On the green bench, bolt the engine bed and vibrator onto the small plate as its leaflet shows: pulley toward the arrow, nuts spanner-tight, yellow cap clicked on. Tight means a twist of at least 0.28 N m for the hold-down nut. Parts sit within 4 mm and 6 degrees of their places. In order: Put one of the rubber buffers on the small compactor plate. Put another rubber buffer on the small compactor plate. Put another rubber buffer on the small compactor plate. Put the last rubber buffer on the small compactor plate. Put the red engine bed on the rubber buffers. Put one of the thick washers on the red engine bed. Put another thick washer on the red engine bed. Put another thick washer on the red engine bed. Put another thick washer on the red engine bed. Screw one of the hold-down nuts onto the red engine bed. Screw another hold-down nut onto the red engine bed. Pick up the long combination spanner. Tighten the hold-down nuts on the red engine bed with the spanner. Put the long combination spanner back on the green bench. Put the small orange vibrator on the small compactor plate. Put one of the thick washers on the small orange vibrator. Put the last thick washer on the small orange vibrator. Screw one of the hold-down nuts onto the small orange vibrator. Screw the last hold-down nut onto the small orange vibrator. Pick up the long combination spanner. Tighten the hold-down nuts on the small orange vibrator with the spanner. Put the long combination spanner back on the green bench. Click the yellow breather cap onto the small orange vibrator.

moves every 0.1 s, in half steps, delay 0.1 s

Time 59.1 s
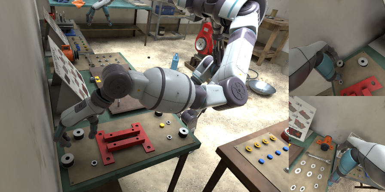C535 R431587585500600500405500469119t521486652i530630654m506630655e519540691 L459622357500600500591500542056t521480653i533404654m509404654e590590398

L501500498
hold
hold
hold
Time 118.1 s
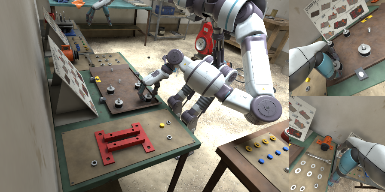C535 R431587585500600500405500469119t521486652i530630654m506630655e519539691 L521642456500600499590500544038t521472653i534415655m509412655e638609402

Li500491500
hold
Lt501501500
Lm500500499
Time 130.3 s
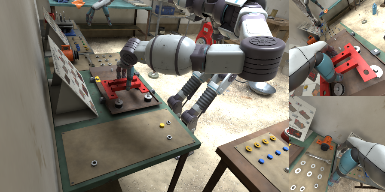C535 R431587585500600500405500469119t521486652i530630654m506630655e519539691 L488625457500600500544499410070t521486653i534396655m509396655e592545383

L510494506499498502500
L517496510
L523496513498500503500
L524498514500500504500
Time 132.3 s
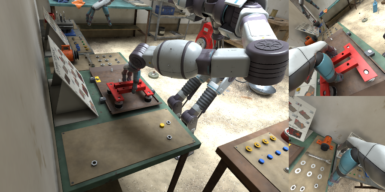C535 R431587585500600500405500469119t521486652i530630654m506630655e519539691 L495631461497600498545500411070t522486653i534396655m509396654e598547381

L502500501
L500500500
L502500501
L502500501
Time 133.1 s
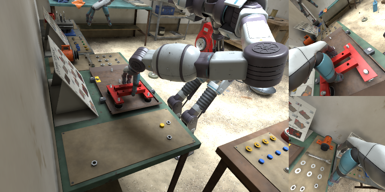C535 R431587585500600500405500469119t521486652i530630654m506630655e519539691 L495635461497600498545500411070t522486653i534396655m509396655e597549382

L499500502e497500501
L502504501e496504503
L502490501
hold
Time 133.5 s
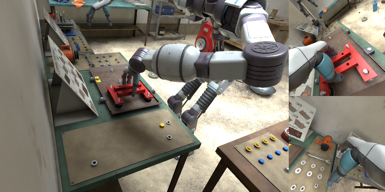C535 R431587585500600500405500469119t521486652i530630654m506630655e519539691 L496636461497600498545500410070t522487653i534397655m509397655e597549382

hold
hold
hold
hold
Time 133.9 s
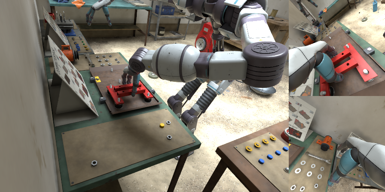C535 R431587585500600500405500469119t521486652i530630654m506630655e519539691 L496636461497600498545500410070t522487653i534397655m509397655e597549382

L500492500
L500494500
L500496500
L500506500t501472496i499514499m499514497
Lt500490499i500505500m500505499
Lt500501500i500499500m500499500
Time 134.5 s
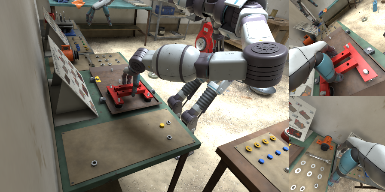C535 R431587585500600500405500469119t521486652i530630654m506630655e519539691 L495636461497600498545500410070t522487653i534397655m509397654e597550382

hold
Li500499500m500499500
Lt500499500i500499500m500499500
Lt500502500i500497500m500497500
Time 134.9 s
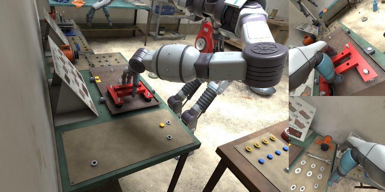C535 R431587585500600500405500469119t521486652i530630654m506630655e519539691 L495636461497600498545500410074t522490653i534395655m510395654e597550382

Lt500507500i500493500m500493500
Lt500511500i499490500m500490500
Lt500510500i499490500m500490500
hold
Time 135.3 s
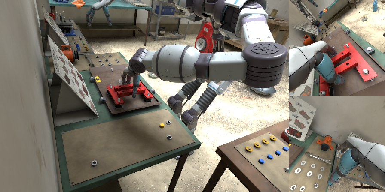C535 R431587585500600500405500469119t521486652i530630654m506630655e519539691 L495636461497600498545500411091t522497653i534386655m510386655e597550382

Lt500502500i500498500m499498500
L500496500i500501500m499501500
L500484500t500499500
L500468500m500501500
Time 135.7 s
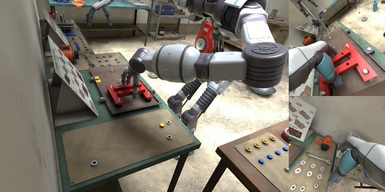C535 R431587585500600500405500469119t521486652i530630654m506630655e519539691 L496636461497600498545500410098t522501653i533383655m509383655e597550382

L500450500
L500440500e505470496
L500442500e505468496
L500452500
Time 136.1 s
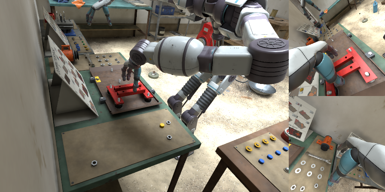C535 R431587585500600500405500469119t521486652i530630654m506630655e519539691 L495625461497600498545500411097t522500653i533383655m509384655e598546381

L500466500
L500478500
L500490500
L500496500
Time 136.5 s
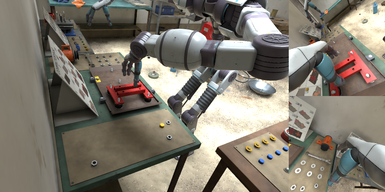C535 R431587585500600500405500469119t521486652i530630654m506630655e519539691 L496618461497600498545500411097t522500653i533383655m509384655e599542381

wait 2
Rm500499500
Ri497500500m500482500
Ri494500500m500450485
Ri493500499m502433457
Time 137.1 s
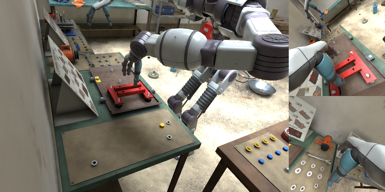C535 R431587585500600500405500469117t521486652i528629654m506619655e519539691 L496618461497600498545500411097t522500653i533383655m509384655e599542381

Ri495500499m503446443
Rm503475456
hold
Rm500499493
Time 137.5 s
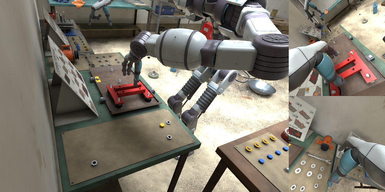C535 R431587585500600500405500469085t521486652i522629653m509555597e519539691 L496618461497600498545500410097t522500653i533383655m509384655e599542381

hold
Rt500501500i499491502 L500498500
R497502501500498500500t500504501i499488502 L501480498
R494508499500494500500t500508501i500486501 L501462494500498500500
R489530499500484500500t500510501i500489500 L507456479500490500500
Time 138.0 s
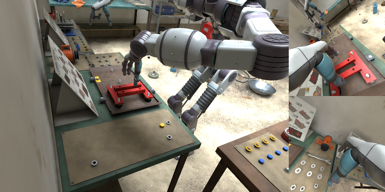C535 R431587585500600500405500468080t522488652i521622654m508554593e519539691 L496617461497600498545500410097t522500653i533383655m509384655e599541380

R487556499500472500500t500511500i500490500 L516462459501480498500e549474486
R487574499500466500500t500510500i500490499 L522474441501470498500e566476484
R487582499500464500500t499510500i500489493 L525486436500466500500e571484487
R487584499500462500500t500511500i502489487 L524494433500464500500
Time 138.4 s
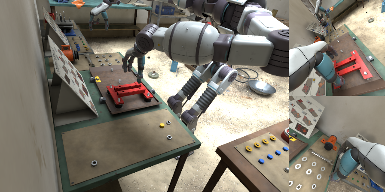C535 R428597585500600500413501451059t522501653i521607654m508554593e519541691 L499609453498600498557500418097t522500653i533383655m509384655e609537378

R486586501500462500500t500510497i503490483 L526498434500462500500
R484586500499462502500t501511491i502491488 L526500434500462500500
R485584498500462500500t502511484i501497494 L526500434501462498500
R487582499500464500500t502510483i500497498 L526500434501462498500e563490499
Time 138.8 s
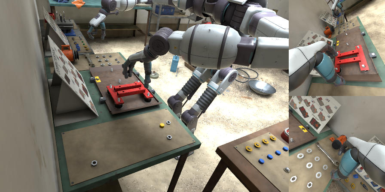C535 R425616585500600500430500428038t522514650i524592637m508554593e517547690 L504608439498600498577500437097t522500653i533383655m509384655e624536376

R487576499500464500500t501509489i500497500 L525500431500462500500
R490566501500470500500t500504495 L524498433499464502500
R493554501500476500500t500502499i500499500 L526498434500464500500
R496540500500484500500t500501499 L526498434500462500500
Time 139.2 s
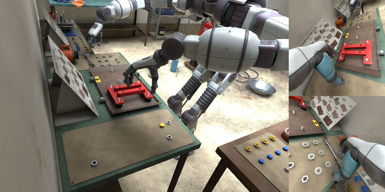C535 R422632585500600500451500413025t524526634i525588636m508554593e514557685 L509607424499600499592501461097t522500653i533383655m509384655e638535376

R498528499500492500500t500501500 L527500432500462500500
R500514500t500502500 L526500434500462500500
R500506500 L526498434500462500500
L526498434498464499500
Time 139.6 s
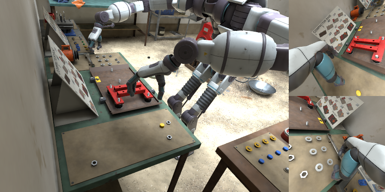C535 R422639585500600500458500409024t524527633i525588635m508554593e513562683 L515607410499600500599500489097t522500653i533383655m509384655e649535377

L526500434498464499500
L523500435500464500500e531492506
L523500439500466500500
L520498449498470499500
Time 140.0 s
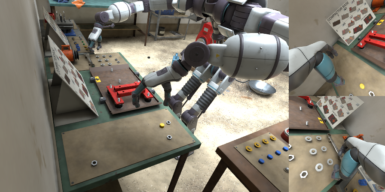C535 R422639585500600500458500409023t524528634i525588635m508554593e513562683 L520607395500600500599500516097t522500653i533383655m509384655e657535379

L516500459498476499500
L510498469498484499500
L506500481500490500500
L503500490500494500500
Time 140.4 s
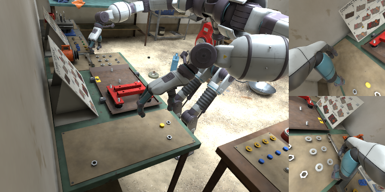C535 R422639585500600500458500409023t524528634i525588635m508554593e513562683 L524607386500600500594500534097t522500653i533383655m509384655e661535380

hold
hold
hold
R509514496
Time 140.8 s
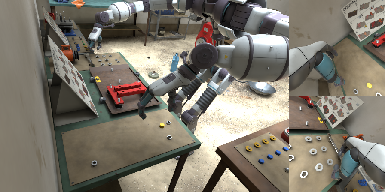C535 R422639585500600500458500409023t524528634i525588635m508554593e513562683 L524607385500600500593500537097t522500653i533383655m509384655e661535380

R519530490
R519542490
R512542495
R505530498
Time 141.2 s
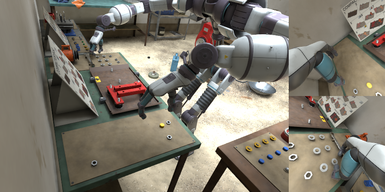C535 R425645583500600500458500409023t524528634i525588635m508554593e513563683 L524607385500600500593500537097t522500653i533383655m509384655e661535380

R503518499e496502495
R500508500
hold
hold
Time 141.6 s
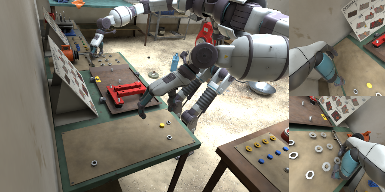C535 R425649583500600500458500409023t524528634i525588635m508554593e513564683 L524607385500600500593500537097t522500653i533383655m509384655e661535380

Rt500501500i500498500
Rt500504500i500495500
hold
Rt500504500i500495500
Ri500495500
Rt500502500i500495500
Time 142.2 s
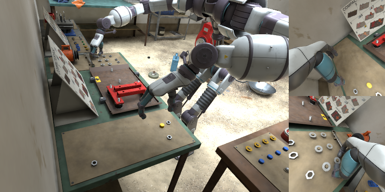C535 R425649583500600500458500409017t524532634i525583635m508554593e513565683 L524607385500600500593500537097t522500653i533383655m509384655e661535380

Rt500502500i501495500
Rt500503500i501495500
Rt500503500i500500499
Rt500500499i500499499
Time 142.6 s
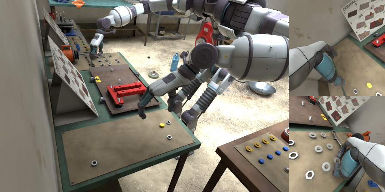C535 R425649583500600500458500409012t524534634i526578636m508554593e513565683 L524607385500600500593500537097t522500653i533383655m509384655e661535380

Rt500501499i500498499m500500498
Rm500499496
Ri500497499
Rm500500496
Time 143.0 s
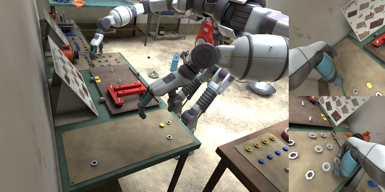C535 R425649583500600500458500409011t524535633i526578635m508554591e513565683 L524607385500600500593500537097t522500653i533383655m509384655e661535380

Rm500500497
Rm500501497
R500496500
R500490500
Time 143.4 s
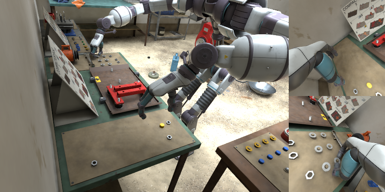C535 R425649583500600500458500409011t524535634i526578635m508554587e513565683 L524607385500600500593500537097t522500653i533383655m509384655e661535380

R500484500
R502480501
R502478501
R500476500
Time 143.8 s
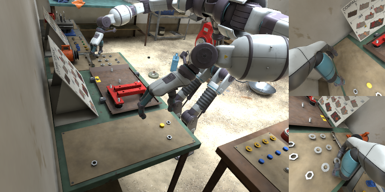C535 R425646583500600500458500409011t524535634i526578635m508555586e513563683 L524607385500600500593500537097t522500653i533383655m509384655e661535380

R499476497
R500476496
R507478483
R513482464500502500500
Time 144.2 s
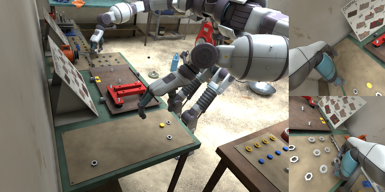C535 R425641582500600500458500409011t524535634i526578635m508555586e513561684 L524607385500600500593500537097t522500653i533383655m509384655e661535380

R521488438500506500500
R527492419500508500500
R533494404500510500500
R536496399500510500500e472542459
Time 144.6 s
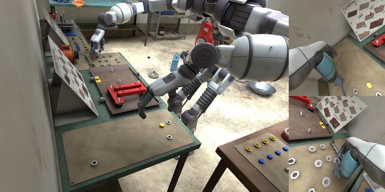C535 R429638570500600500454500411011t524535634i526578635m508555586e511565681 L524607385500600500593500537097t522500653i533383655m509384655e661535380

R538494395500510500500e471544454
R538492395500510500500
R538494395500510500500
R536496396499510502500
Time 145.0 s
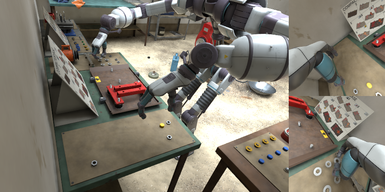C535 R437636548500600500447501415011t524535634i526578635m508555586e505575671 L524607385500600500593500537097t522500653i533383655m509384655e661535380

R536492396499510502500
R537494397500510500500
R538494395500510500500e469552416
R537494394500510500500e470548410
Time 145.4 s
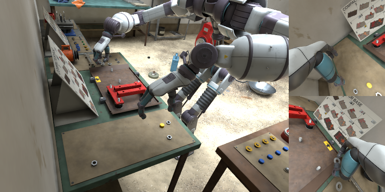C535 R445635526501600500441500419011t524535634i526578635m508555586e499588655 L524607385500600500593500537097t522500653i533383655m509384655e661535380

R537494394501510503500e475548406
R538494395501510503500e478544400 L500500500
R538494395500512500500
R537494397500510500500
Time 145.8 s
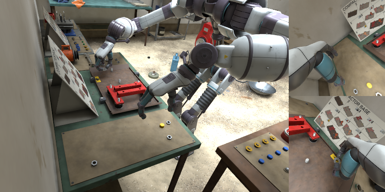C535 R453634503500600500435500424011t524535634i526578635m508555586e493598635 L524607385500600500593500537097t522500653i533383655m509384655e661535380

R535496401500510500500
R534496407499510502500
R529498420499508502500e494516416
R524502438501506503500
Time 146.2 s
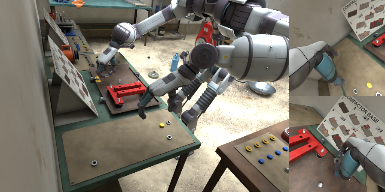C535 R461632481501600500429501430011t524535634i526578635m508555586e490606612 L524607385500600500593500537097t522500653i533383655m509384655e661535380

R515506458
R508512477500502500500
R505508491
hold
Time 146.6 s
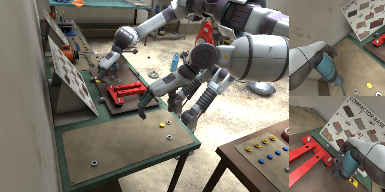C535 R464634471500600501426501432011t524535634i526578635m508555586e490608602 L524607385500600500593500537097t522500653i533383655m509384655e661535380

R500500500
hold
hold
R504500497
R506498494
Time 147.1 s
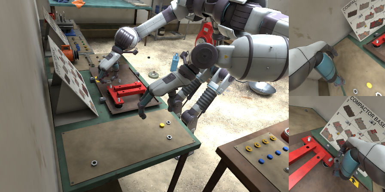C535 R464634471500600501426500432011t524535634i526578635m508555586e490608601 L524607385500600500593500537097t522500653i533383655m509384655e661535380

R508498491
R508498491499500502500
R508500493
R508500493
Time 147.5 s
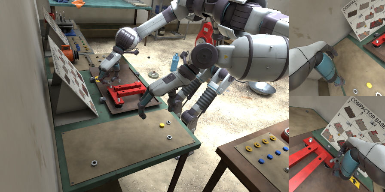C535 R466634469500600500426500432011t524535634i526578635m508555586e490608600 L524607385500600500593500537097t522500653i533383655m509384655e661535380

R507500492
R508502491
R508502491
R507502492
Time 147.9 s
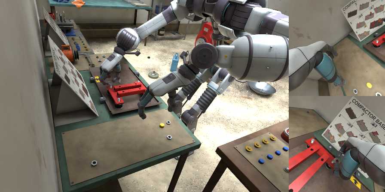C535 R467634468499600500426500432011t524535634i526578635m508555586e491609598 L524607385500600500593500537097t522500653i533383655m509384655e661535380

R502504497
R501506498
R500506500
R500506500
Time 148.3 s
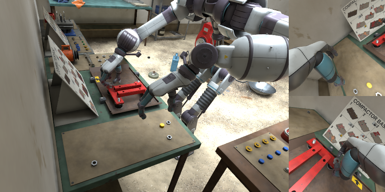C535 R468635467499600500426500432011t524535634i526578635m508555586e491610597 L524607385500600500593500537097t522500653i533383655m509384655e661535380

R500508500
R500510500
R500510500
R500510500
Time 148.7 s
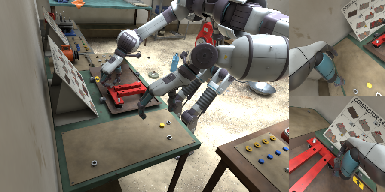C535 R468637466499600500426500432011t524535634i526578635m508555586e492610597 L524607385500600500593500537097t522500653i533383655m509384655e661535380

R500510500
R500510500
R500510500
R500510500
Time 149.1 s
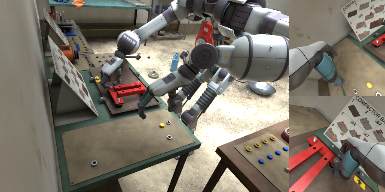C535 R468639466500600500426500432011t524535634i526578635m508555586e493611598 L524607385500600500593500537097t522500653i533383655m509384655e661535380

hold
hold
Ri500499500
Rt500501500
